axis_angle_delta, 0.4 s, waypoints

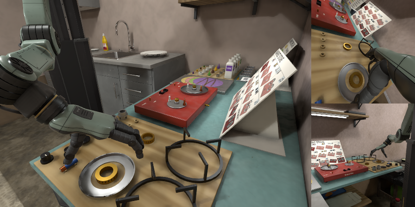R 654 199 73, 0 3 -100, 7 100 3, 115, tips 19 -34 136, 27 145 135, 5 146 136, -16 147 132. Base. Camera 1005 258 373, -88 21 -43, 26 97 -4

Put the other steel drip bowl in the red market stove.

position: 0.0 0.0 -1.3; rotation: -0.88 -0.45 -0.16 0.1; thumb: 0.0 0.0 -0.1; index: 0.0 0.0 0.0; middle: 0.0 0.0 0.0; ring: 0.0 0.0 0.0
base: 0.0 0.0 0.0
